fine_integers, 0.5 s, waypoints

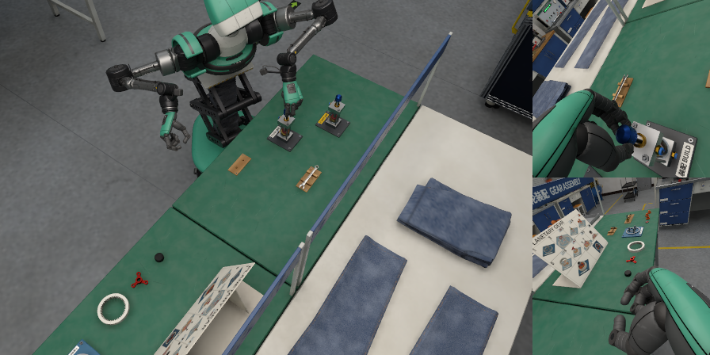R 529 -455 271, 70 26 -67, 34 -94 -2, 7, tips 17 32 106, 18 63 108, 7 43 74, -10 40 66, -21 39 59. L 531 22 182, 0 0 -100, -95 31 0, 17, tips 14 -29 124, 24 -62 126, 5 -59 124, -10 -40 59, -21 -40 53. Base. Camera 1510 -753 1574, -45 31 -84, 55 84 2
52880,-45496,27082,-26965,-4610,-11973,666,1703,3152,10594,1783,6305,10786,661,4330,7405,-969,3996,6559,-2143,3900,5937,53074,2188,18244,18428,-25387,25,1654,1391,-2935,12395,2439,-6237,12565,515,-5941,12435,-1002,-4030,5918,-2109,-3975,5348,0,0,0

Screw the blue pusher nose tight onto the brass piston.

52869,-45536,27095,-26961,-4608,-11977,666,1711,3144,10595,1737,6303,10762,659,4338,7423,-972,3966,6527,-2103,3930,5865,52968,1954,18180,12775,-28616,57,114,1985,-6319,10894,2025,-4240,11766,507,-4545,11738,-1063,-4198,5571,-2133,-4141,5126,-2,-8,0
